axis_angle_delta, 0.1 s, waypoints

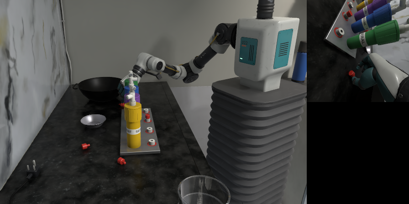R 494 -375 40, 32 -34 -88, 73 69 0, 14, tips 15 27 124, 16 67 125, 6 44 73, -10 40 65, -21 39 59. Base. Camera 965 721 503, -47 -80 -37, -86 50 0

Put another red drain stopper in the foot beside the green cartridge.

position: -0.1 0.2 -1.3; rotation: -0.74 -0.67 0.09 10.8; gripper: 1.6; thumb: 0.0 0.0 0.1; index: -0.1 0.0 0.1; middle: -0.1 0.0 0.0; ring: 0.0 0.0 0.1; little: 0.1 0.0 0.0
base: 0.0 0.0 0.0
